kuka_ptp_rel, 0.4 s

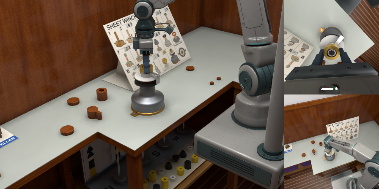R joints 23 12 49 116 -11 56 -14, 443 141 175, 1 1 -100, -70 71 -1, 49. Torso joints 492. Base. Camera -462 1132 806, 60 -64 -49, -74 -67 -4

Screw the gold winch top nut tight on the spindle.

PTP_REL {A1 -6.31, A2 -1.38, A3 -7.49, A4 0.10, A5 2.16, A6 -0.26, A7 43.75}
GRIP(37.3)
